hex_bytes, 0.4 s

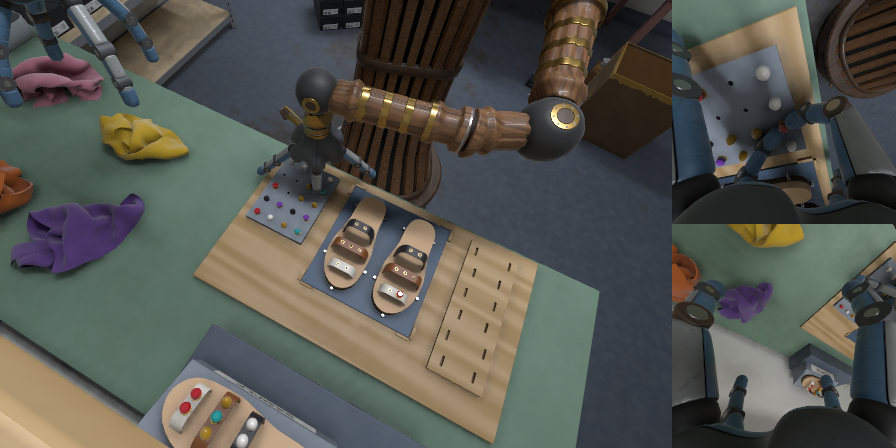R -380 393 442, -3 96 -28, 80 -14 -58, 195, tips 0 -110 179, 109 0 179, 0 109 179, -109 0 179. L -8 719 470, 0 100 0, -1 0 100, 12, tips 0 16 162, 144 0 159, 0 -16 162, -143 0 160. Camera 743, 5 91 42, 100 -6 0

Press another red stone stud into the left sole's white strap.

8008008008008008000008008008008008008008008008008008008007FF801765800800800F3A8008008007C88008367FF8117F685680083D
